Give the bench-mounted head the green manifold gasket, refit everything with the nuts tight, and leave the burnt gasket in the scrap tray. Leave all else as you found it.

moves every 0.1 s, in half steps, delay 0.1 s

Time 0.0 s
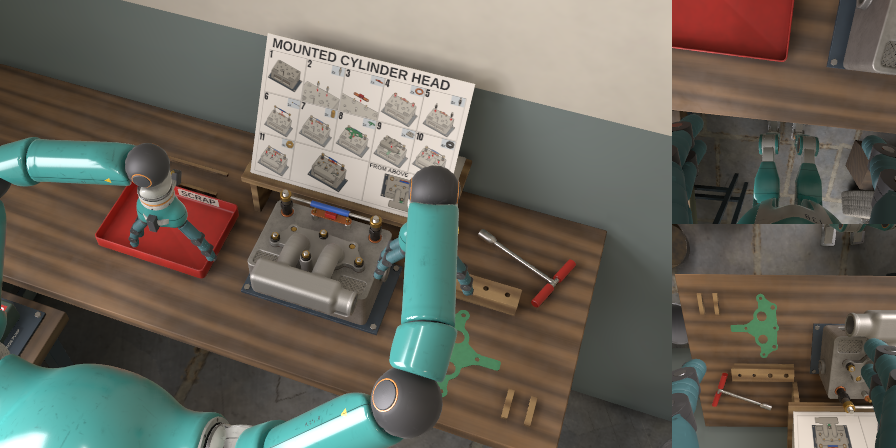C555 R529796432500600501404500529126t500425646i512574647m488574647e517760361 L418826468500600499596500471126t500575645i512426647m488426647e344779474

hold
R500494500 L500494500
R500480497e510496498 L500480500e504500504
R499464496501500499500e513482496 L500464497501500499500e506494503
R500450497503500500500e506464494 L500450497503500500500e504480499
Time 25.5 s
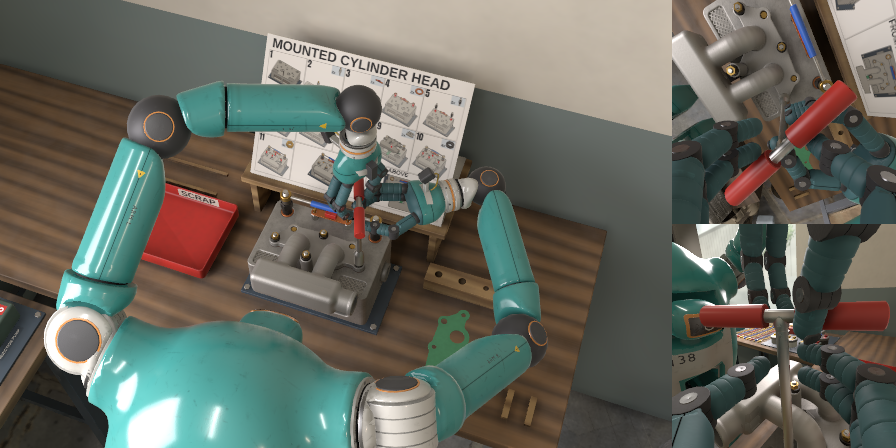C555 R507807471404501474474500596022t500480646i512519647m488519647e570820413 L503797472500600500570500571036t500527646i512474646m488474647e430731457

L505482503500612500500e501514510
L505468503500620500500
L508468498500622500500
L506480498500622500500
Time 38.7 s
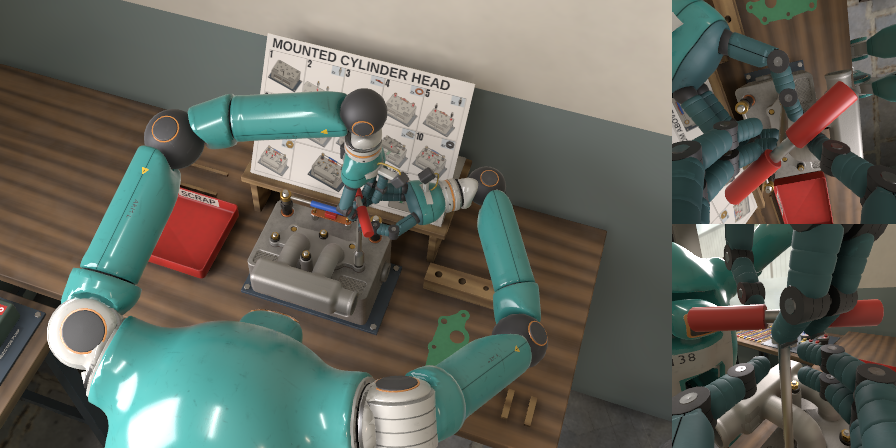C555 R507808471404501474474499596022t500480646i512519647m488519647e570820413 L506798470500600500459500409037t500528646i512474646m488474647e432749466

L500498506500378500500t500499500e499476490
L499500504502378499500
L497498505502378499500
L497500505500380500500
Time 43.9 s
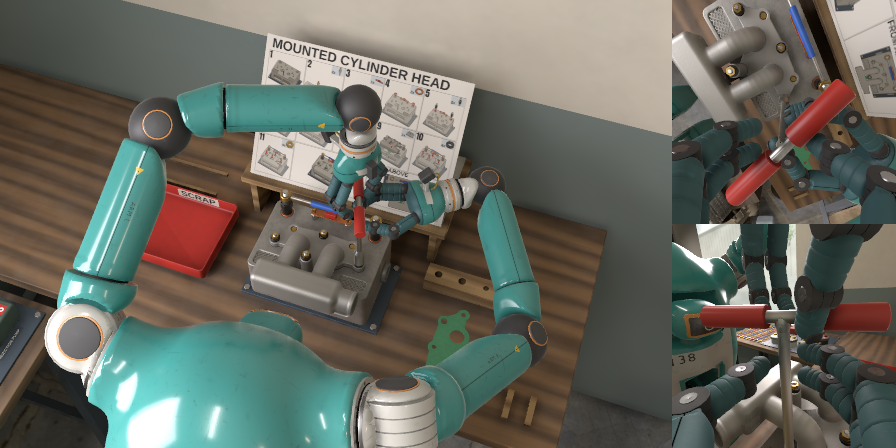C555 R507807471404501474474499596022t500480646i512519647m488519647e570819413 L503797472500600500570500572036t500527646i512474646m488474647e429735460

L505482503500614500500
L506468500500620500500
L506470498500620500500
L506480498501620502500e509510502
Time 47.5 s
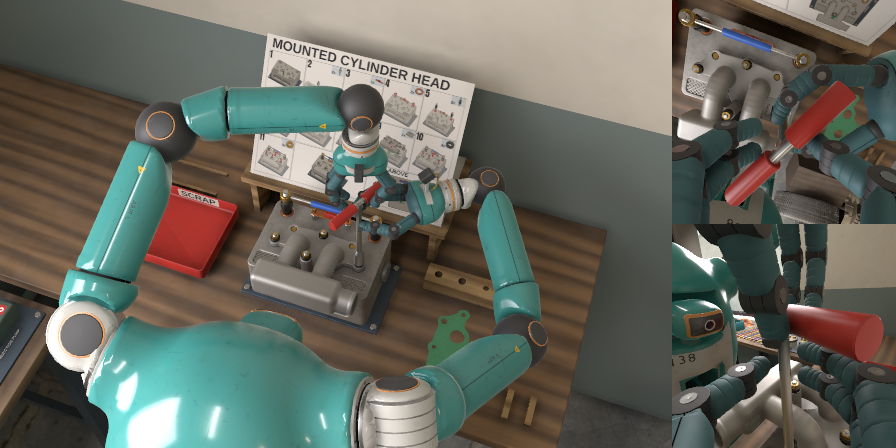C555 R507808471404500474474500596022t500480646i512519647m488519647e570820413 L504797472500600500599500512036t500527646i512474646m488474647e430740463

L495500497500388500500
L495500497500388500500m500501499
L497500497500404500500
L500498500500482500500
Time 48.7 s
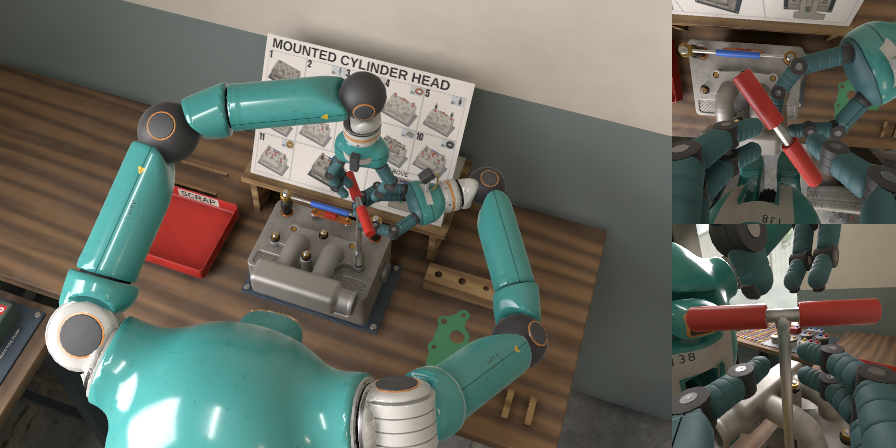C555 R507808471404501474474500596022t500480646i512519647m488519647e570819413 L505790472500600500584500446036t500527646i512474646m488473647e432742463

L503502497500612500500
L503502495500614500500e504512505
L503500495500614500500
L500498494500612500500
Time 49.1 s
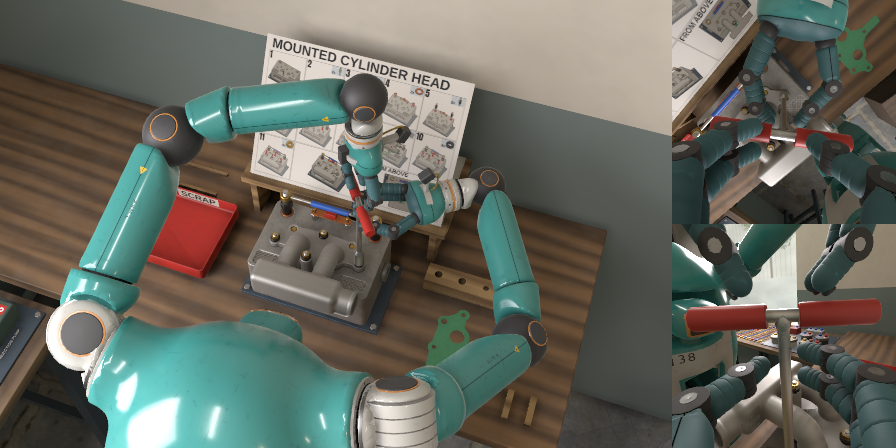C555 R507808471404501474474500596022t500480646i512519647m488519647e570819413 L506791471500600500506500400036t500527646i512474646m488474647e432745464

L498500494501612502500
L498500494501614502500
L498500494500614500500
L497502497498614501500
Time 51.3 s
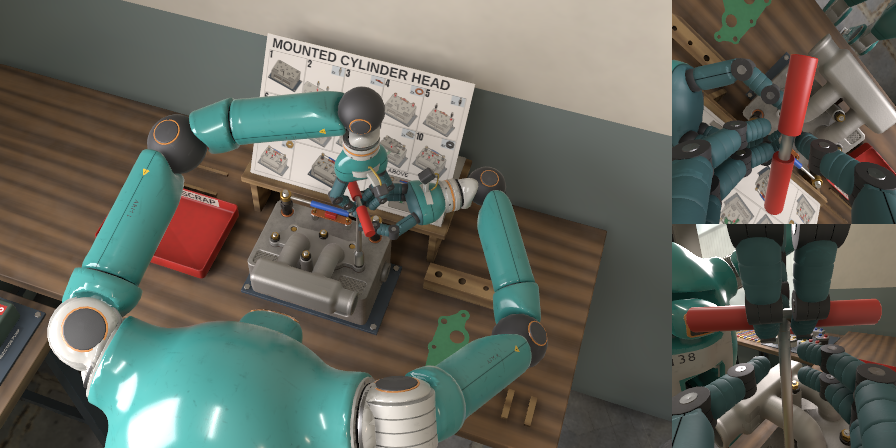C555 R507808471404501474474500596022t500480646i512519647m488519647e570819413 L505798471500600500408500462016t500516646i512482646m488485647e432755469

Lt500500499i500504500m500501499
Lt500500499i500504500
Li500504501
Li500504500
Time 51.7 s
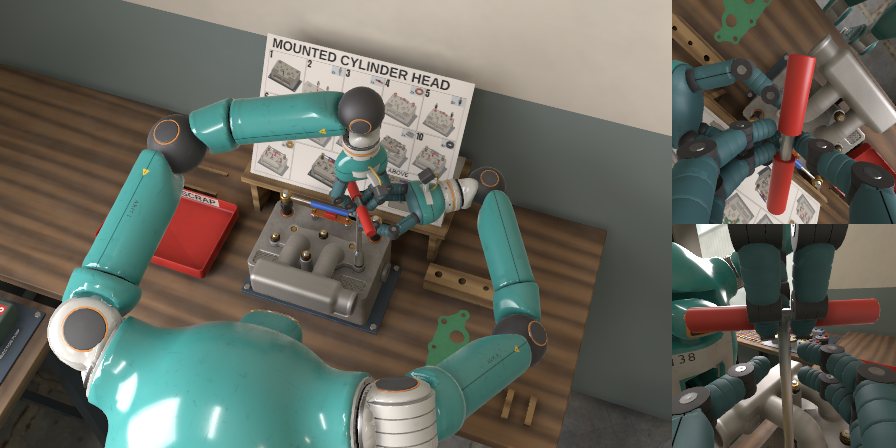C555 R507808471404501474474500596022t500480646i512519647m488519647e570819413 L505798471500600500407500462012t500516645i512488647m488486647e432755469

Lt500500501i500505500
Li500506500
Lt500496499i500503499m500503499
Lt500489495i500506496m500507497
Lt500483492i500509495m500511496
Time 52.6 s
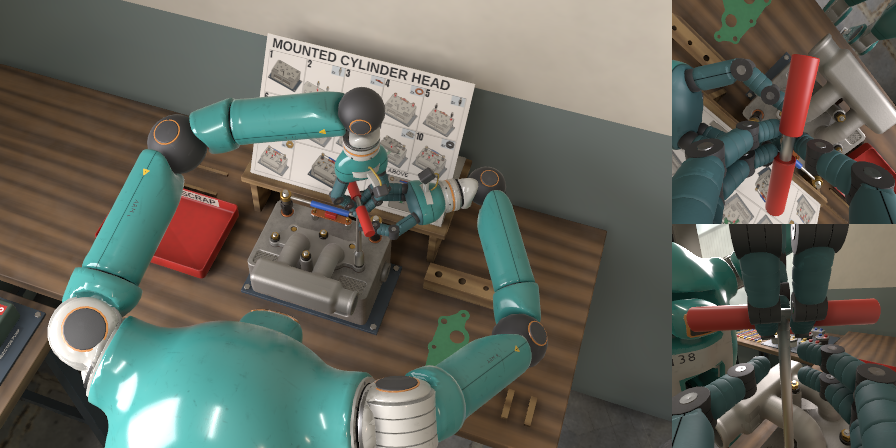C555 R507808471404501474474500596022t500480646i512519647m488519647e570819413 L505798471500600500408500462008t500514645i512491646m488488646e432755469

hold
hold
L498496501
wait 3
L500498500500454500500e497486497
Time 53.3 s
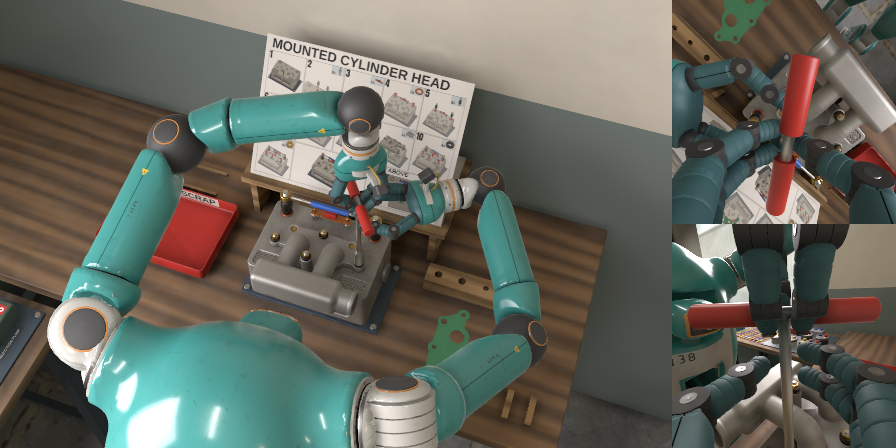C555 R507808471404501474474500596022t500480646i512519647m488519647e570819413 L505797471500600500408500462008t500514645i512491646m488488646e431754469

L500498500500408500500
L499498498500390500500
L499498498499388498500
L498498501502388499500
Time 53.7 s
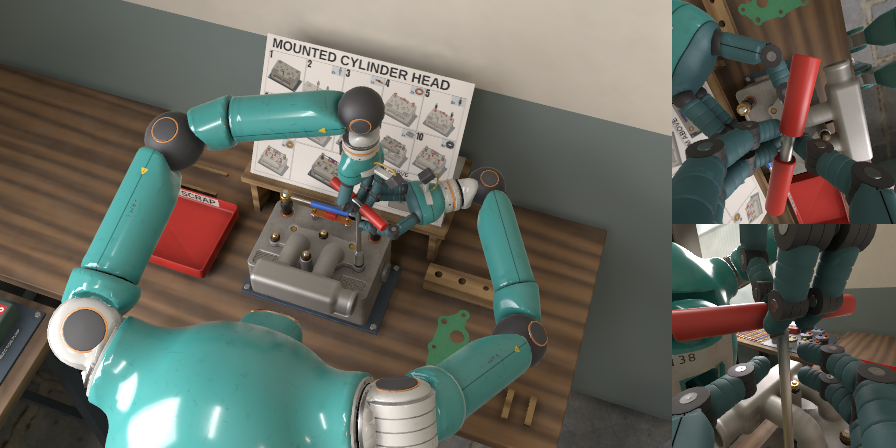C555 R507808471404501474474500596022t500480646i512519647m488519647e570820413 L505797471500600500449500414008t500514645i512491646m488488646e431751468

L500498500500386500500
L500498500499386498500
L498498501500388500500
L498498501500386500500e497476490
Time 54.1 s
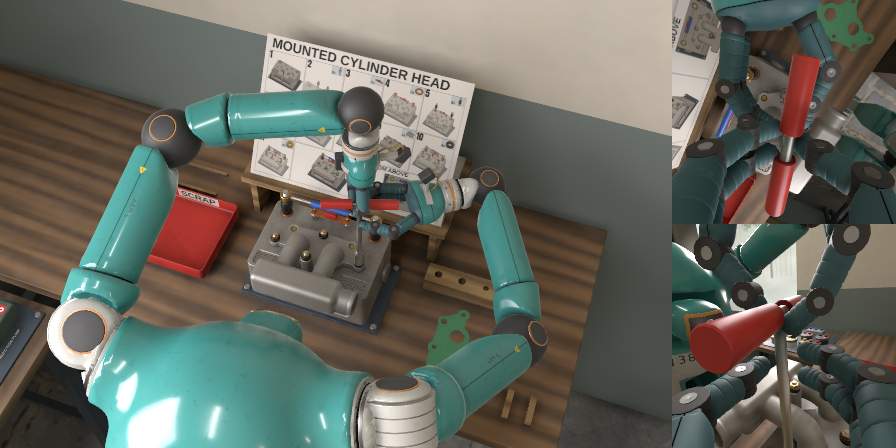C555 R507808471404501474474500596022t500480646i512519647m488519647e570820413 L504797471500600500530500405008t500514645i512491646m488488646e430748467

L500498500500388500500
L499498498502388499500
L499500498501386498500
L500498500499386498500
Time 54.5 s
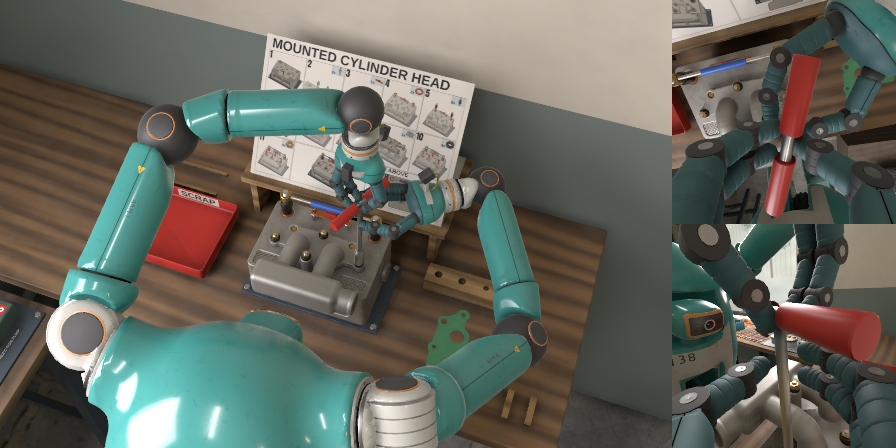C555 R507808471404501474474500596022t500480646i512519647m488519647e570820413 L504797471500600500591501458008t500514645i512491646m488488646e430744465

L498498501500388500500
L499500498500388500500e500474485
L499500498500388500500
L499498498500388500500
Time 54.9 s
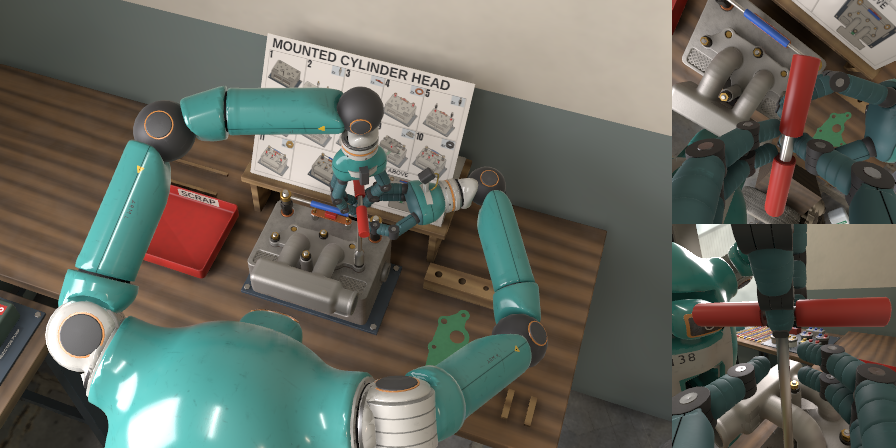C555 R507807471404501474474499596022t500480646i512519647m488519647e570819413 L504797470500600500592500539008t500514645i512491646m488488646e430739462

L499500498500386500500
L501498498502386499500
L502498499502394499500
L502498499500434500500
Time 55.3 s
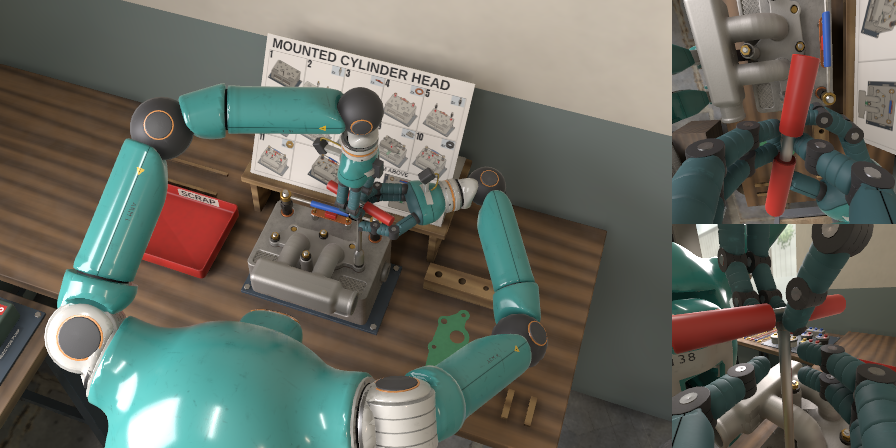C555 R507808471404500474474500596022t500480646i512519647m488519647e570819413 L504797470500600500533500595008t500514645i512491646m488488646e430734459

L500498500500476500500
hold
hold
R499494498500508500500 L500486500
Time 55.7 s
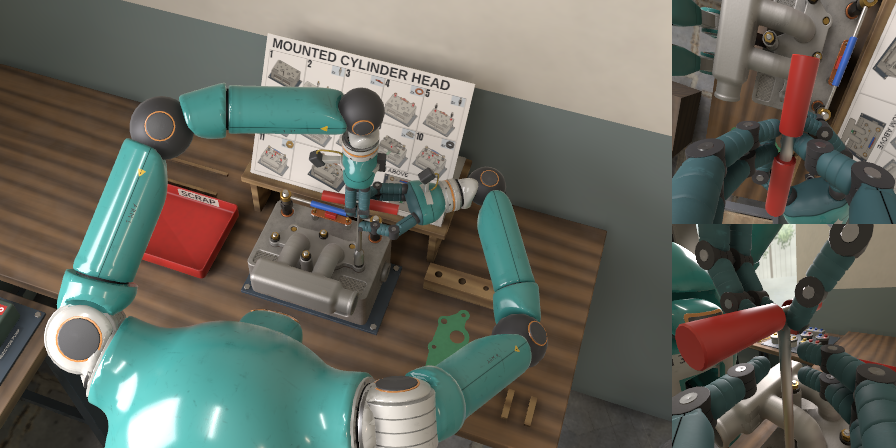C555 R507808471404500474474500596022t500480646i512519647m488519647e570819413 L504797470500600500513500599008t500514645i512491646m488488646e431734459

R501486498500516500500 L500472500
R503470495500520500500e522510467 L499458498
R501456496500520500500e517512470 L499450498500504500500
R499446498500520500500 L498444501500524500500
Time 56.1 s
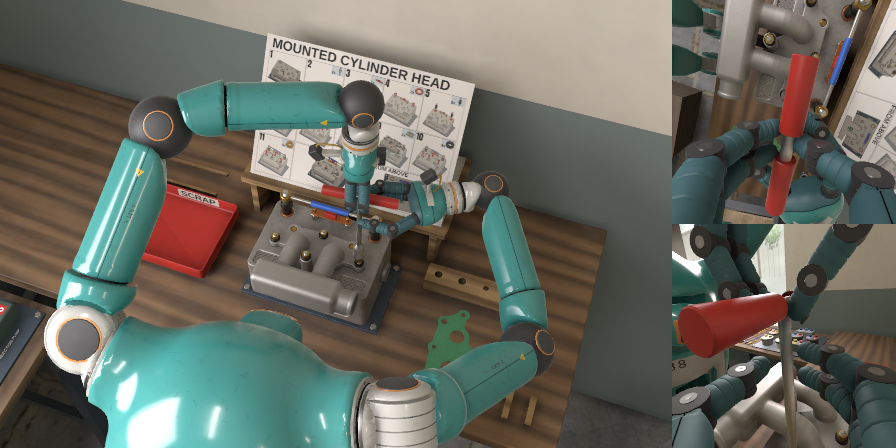C555 R507802471401501487487500599022t500480646i512519647m488519647e574821407 L504790470500600500514500599008t500514645i512491646m488488646e430732457

R497444503501520502500 L495442504500544500500
R482458516501520502500 L480458518500554500500
R465474531500520500500 L466474534500558500500e472500512
R454486542500520500500 L455488546500556500500e466506520
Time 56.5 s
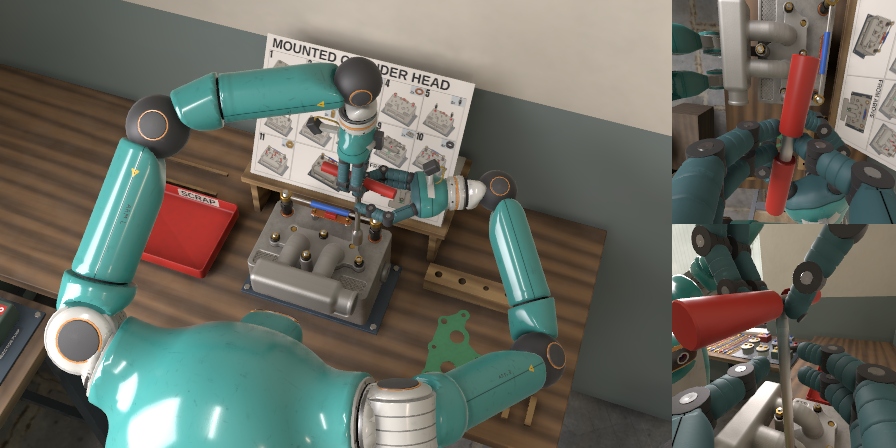C555 R504793473400500500500499600022t500480646i512519647m488519647e576820406 L502781473500600500545500589008t500514645i512491646m488488646e428731458

R450494545501520502500 L451494549500556500500e460510521
R450500543499520502500 L451500547500556500500
R453504540498520501500 L452504545501558502500
R466518528500520500500 L465518533501558502500
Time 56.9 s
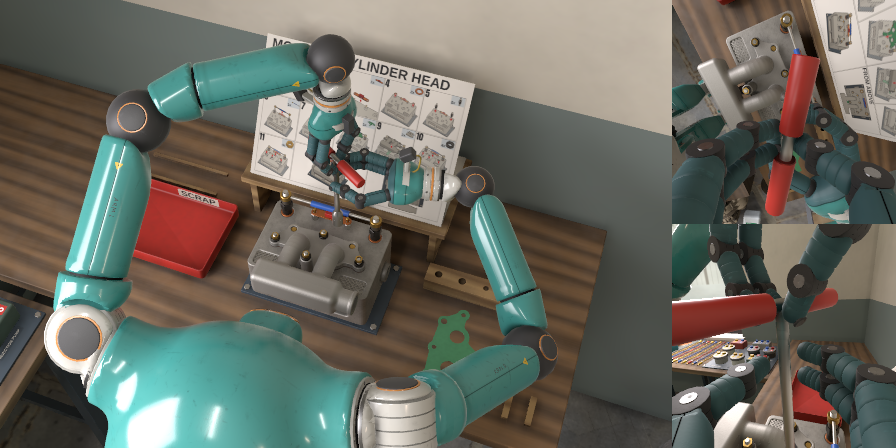C555 R494792483401500514514500599022t500480646i512519647m488519647e572821409 L491780483500600500578500563008t500514645i512491646m488488646e419734463

R480534516500520500500 L481534520500556500500
R491546505500520500500 L492544508500556500500
R498542499500520500500 L499542502500552500500
R501526498500512500500 L500526500500532500500
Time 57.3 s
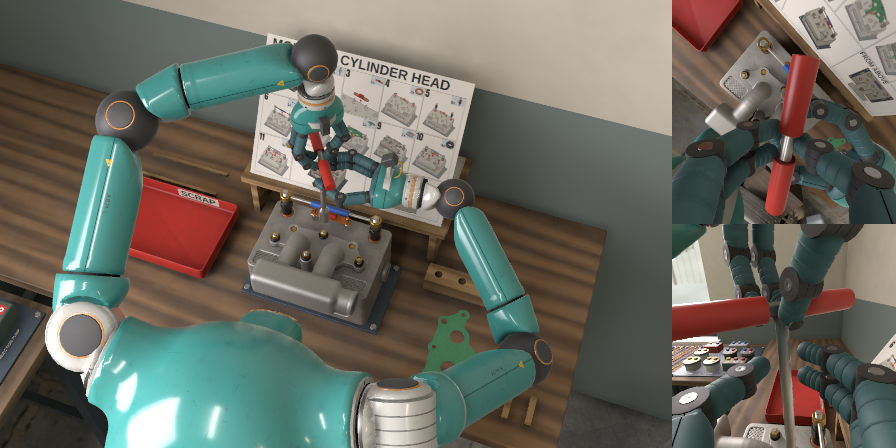C555 R490800487404500529529500596022t500480646i512519647m488519647e573826404 L487788487500600500597500526008t500514645i512491646m488488646e415740467

R499508498 L500506500500512500500t500485493i500510496m500512494
L500498500
hold
hold
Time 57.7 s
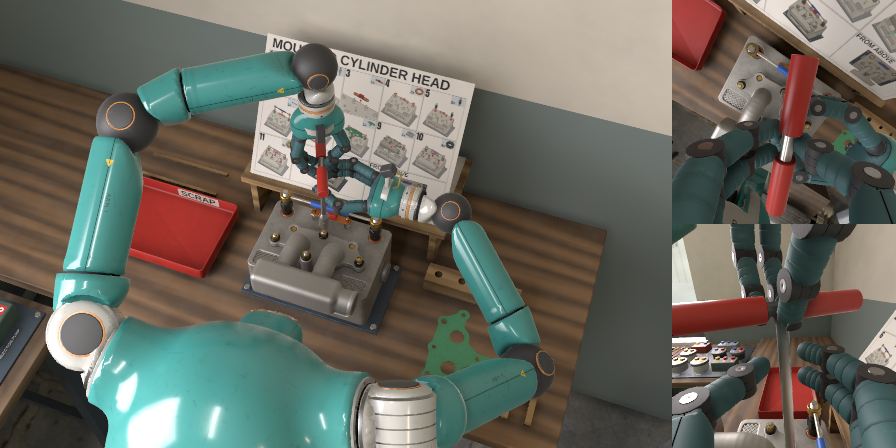C555 R490802486405500532532500595022t500480646i512519647m488519647e573827403 L487790487500600500599500516008t500514645i512491646m488488646e415740467

hold
R501510502 L497508505500486500500
R499520502 L494518508500476500500
L496516507500482500500
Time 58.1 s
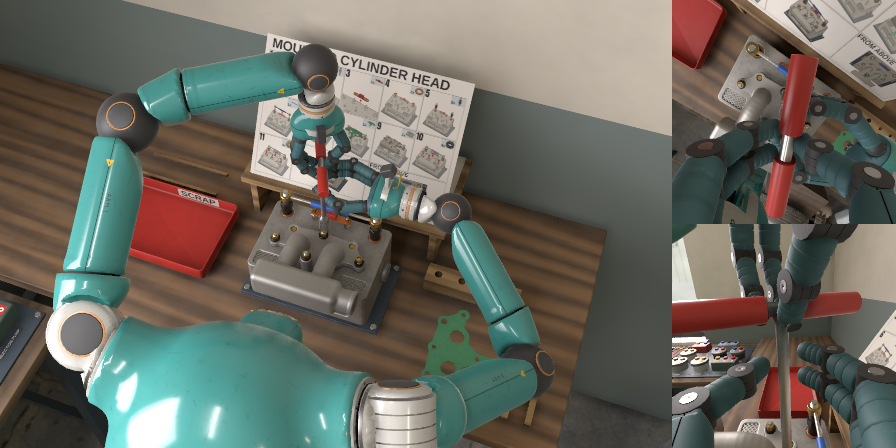C555 R490803487405500532532500595022t500480646i512519647m488519647e572828403 L487792488500600500597500522008t500514645i512491646m488488646e415741468

R498506501
R500508500 L500506500
R499516498 L499514498
R500514500 L500514500
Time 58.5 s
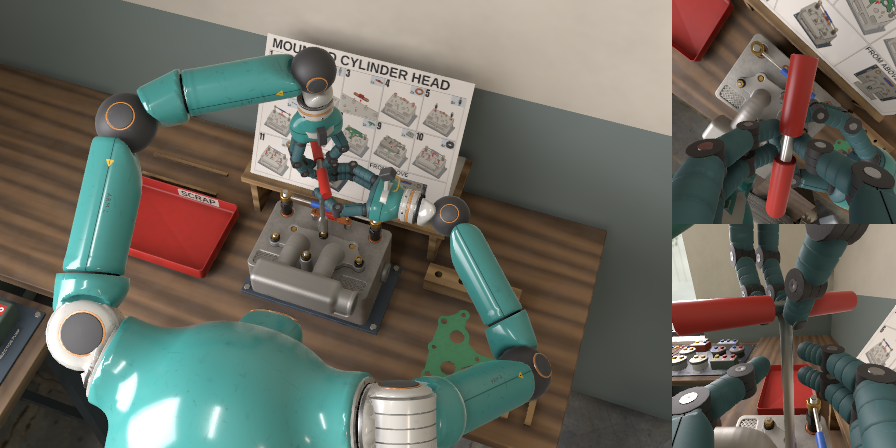C555 R490807487405500532532500595022t500480646i512519647m488519647e571829402 L486795488500600500596500527008t500514645i512491646m488488646e414742468

R500510500 L500508500
L500506500
L500508500
L500506500
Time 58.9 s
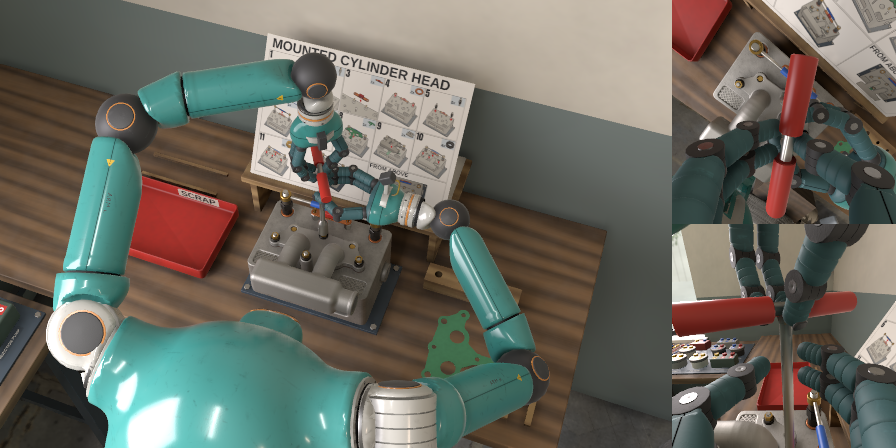C555 R490808487405500532532500595022t500480646i512519647m488519647e571830402 L486797488500600500596500527008t500514645i512491646m488488646e414743469

L500506500
hold
hold
hold
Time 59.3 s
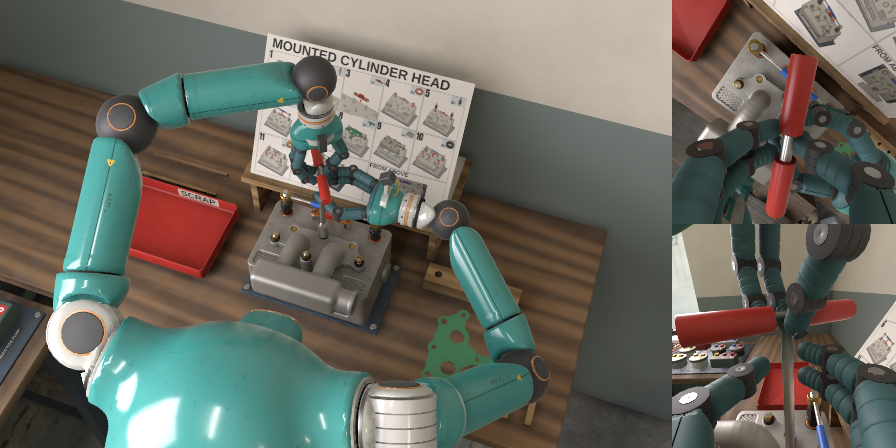C555 R490808487405500532532500595022t500480646i512519647m488519647e571830402 L486798488500600500596500527009t500515645i512490647m488487646e414743469

Lt500492497i500505498m500506498
Lt500499500i500501500m500501500
L500500500t500502500i500498500m500499500
Lt500503500i500497500m500497500
Lt500503499i500496499m500496499
Lt500508500i500489500m500492500
Lt500510500i500486500m500490500
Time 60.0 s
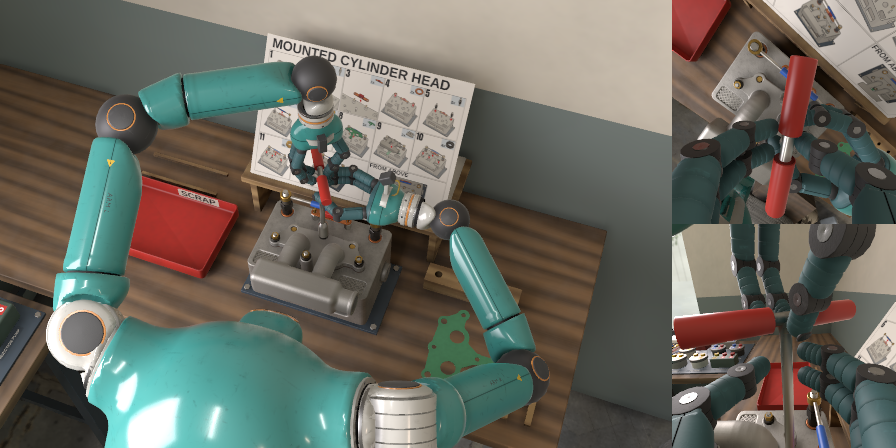C555 R490808487405500532532500595022t500480646i512519647m488519647e571830402 L486798488500600500596500527022t500521645i512483646m488482646e414743469

Lm500491501
Lt500504500
hold
L500498500500488500500
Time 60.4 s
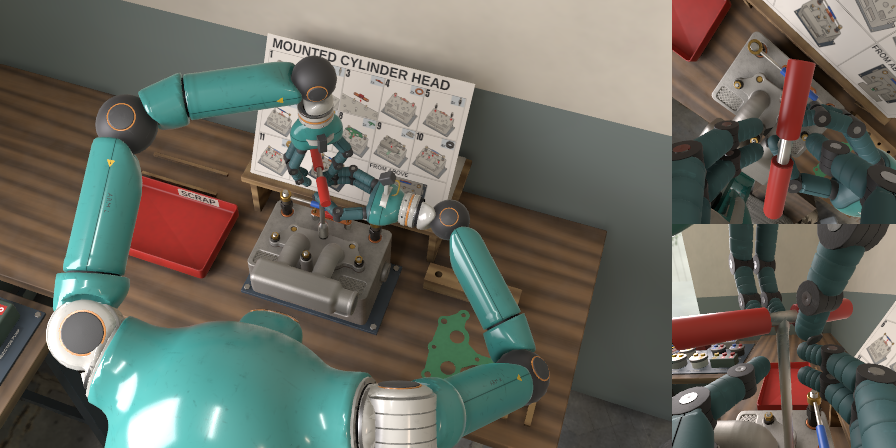C555 R490808487405500532532500595022t500480646i512519647m488519647e571830402 L486798488500600500596500527035t500527645i512474647m488475646e414743469

L500496500500470500500m500499500
L498496499500442500500e500482492
L495498497500410500500
L495498495500392500500
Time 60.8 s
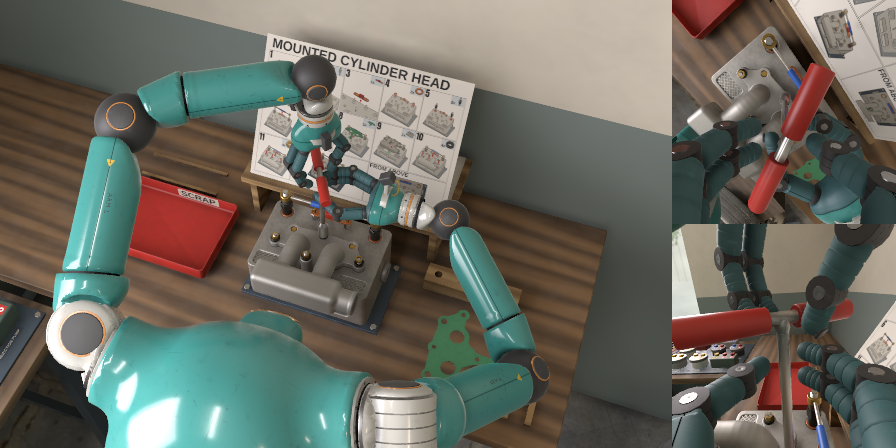C555 R490808487405500532532500595022t500480646i512519647m488519647e571830402 L486797488500600500577500564036t500527645i512474647m488474647e414740468

L496498495500384500500
L499500496500382500500
L499500496502384499500e503472482
L500500494500384500500
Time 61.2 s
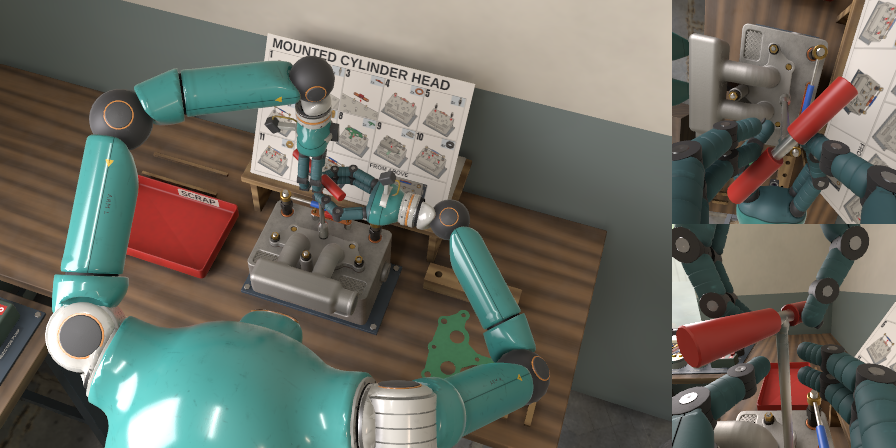C555 R490808487405500532532500595022t500480646i512519647m488519647e571830402 L485797487500600500501500600037t500527645i512474647m488473647e414735465

L502498493499382498500
L503502495499382498500
L503500495500384500500m500501500
L505500495500384500500t500500501e516472477
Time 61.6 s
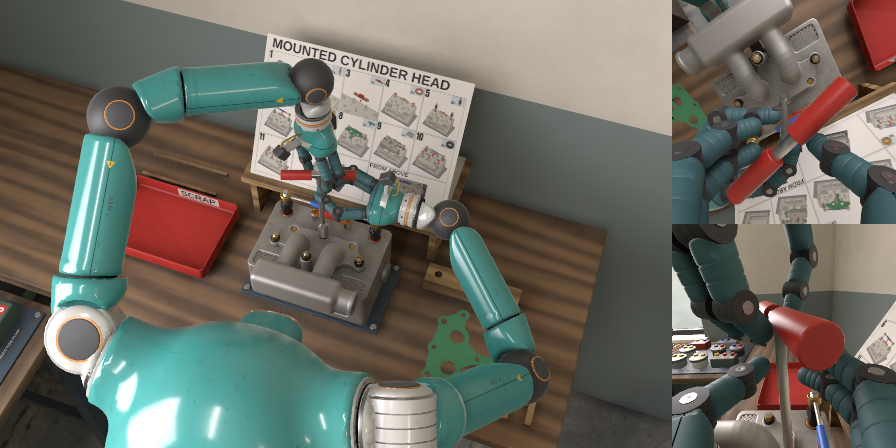C555 R489808487405500532532500595022t500480646i512519647m488519647e571830402 L486797486500600500418500557037t500527645i512474647m488473647e415730461

Re506496498 L505500496500384500500
L502498499500436500500
L498494501500528500500
L494490502500596500500t500500499
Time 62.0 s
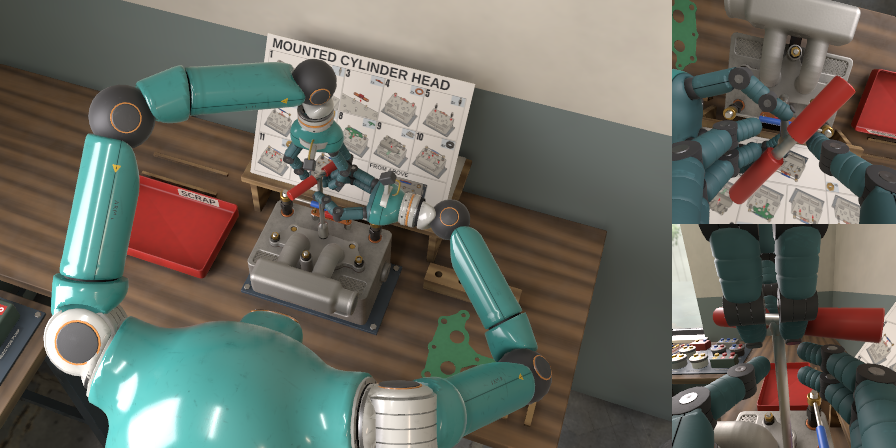C555 R490808487405500532532500595022t500480646i512519647m488519647e572829402 L486797485500600500406500533036t500527646i512474647m488474647e417727458

L493472506500620500500
L495466505500622500500
L497474505501620502500
L500486506501620502500
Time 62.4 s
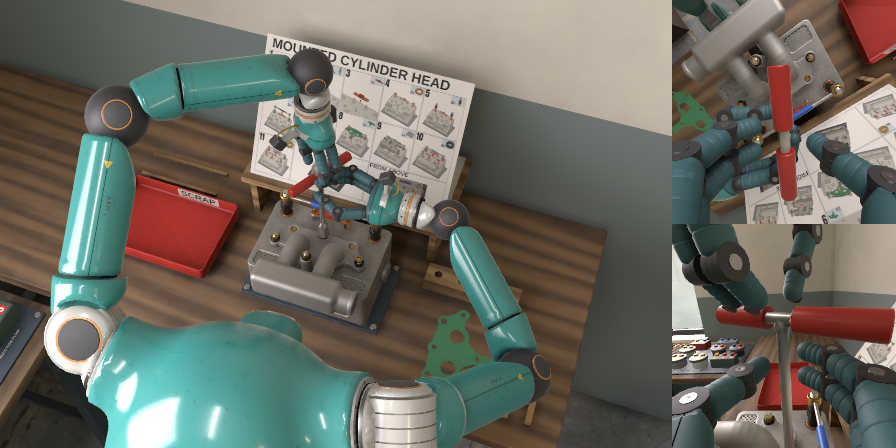C555 R490808487405500532532500595022t500480646i512519647m488519647e572829402 L485791486500600500466500594037t500527645i512474647m488474647e414731462

L500494506500620500500
L502500506500622500500e497520513
L502500506500622500500
L503500503500622500500
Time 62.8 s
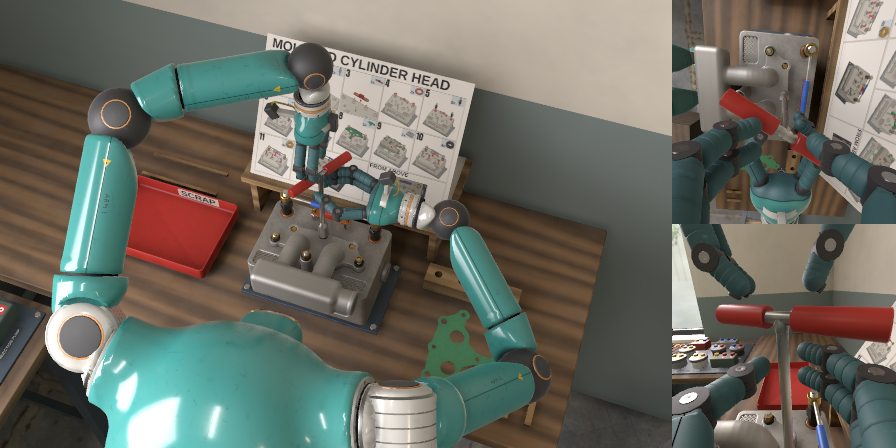C555 R490808487405500532532500595022t500480646i512519647m488519647e572829402 L485790488500600500553500585037t500527645i512474647m488474647e414736465

L505500503500622500500
L507500502501622502500
L507500502501620502500e508516506
L507500502500620500500
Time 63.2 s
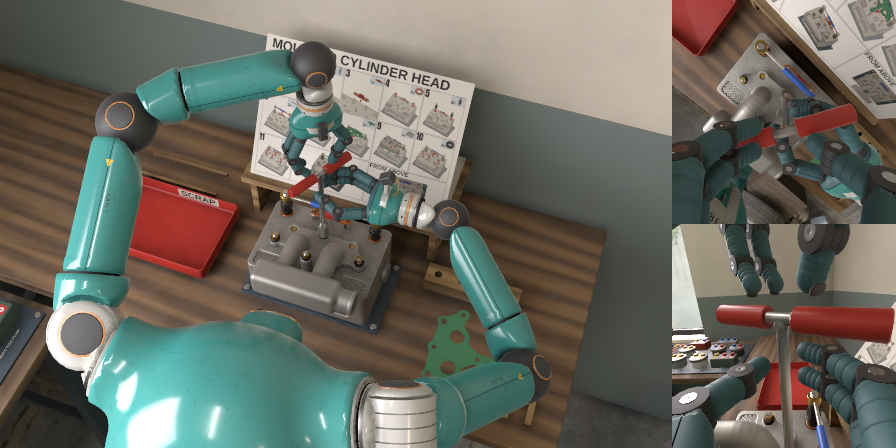C555 R490808487405500532532500595022t500480646i512519647m488519647e572829402 L487790488500600500599500512037t500527645i512474647m488474647e415741468

L506500498500620500500
L504516499500594500500
L502540499500546500500
L500544500500486500500
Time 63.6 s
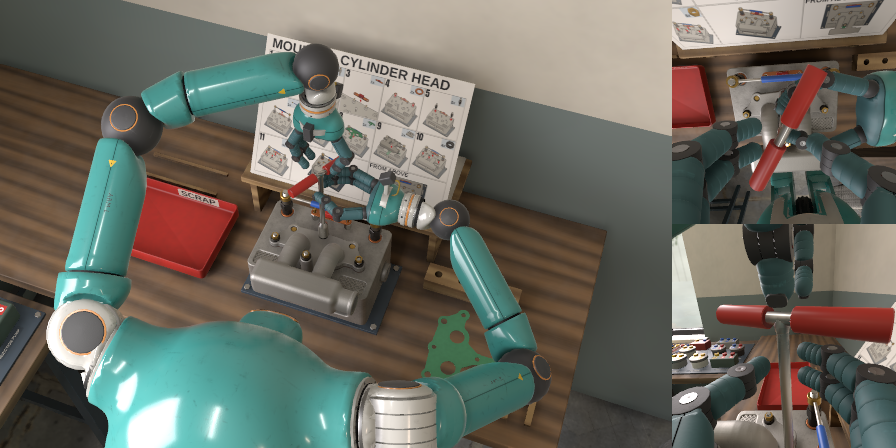C555 R490808487405500532532500595022t500480646i512519647m488519647e572829402 L487794488500600500586500449037t500527645i512474647m488474647e415746470

L497522503500426500500
L494504502500390500500e493480491
L494500500500380500500
L493500498500380500500
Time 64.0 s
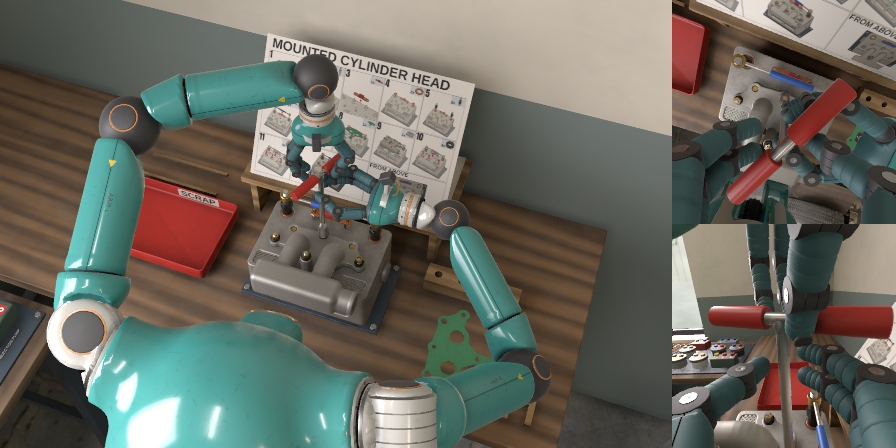C555 R490808487405500532532500595022t500480646i512519647m488519647e572829402 L486797488500600500597500526037t500528645i512474647m488474647e414744469

L495500497500378500500
L495498497500378500500
L496498495502380499500t500499500e496474487
L496500493502378499500
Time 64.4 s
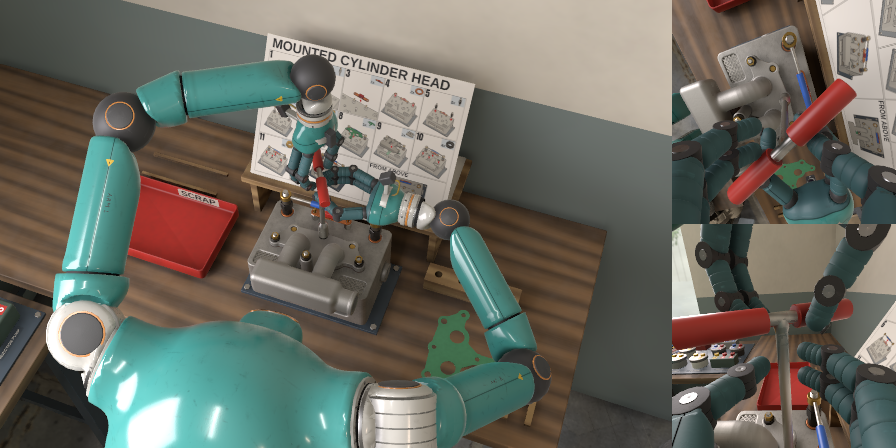C555 R490808487405500532532500595022t500480646i512519647m488519647e572829402 L485797488500600500550500587037t500528645i512474647m488474647e414739467

L498500494499378498500
L500500494499378498500e503472482
L500500494500378500500t500499501
L502498493500380500500
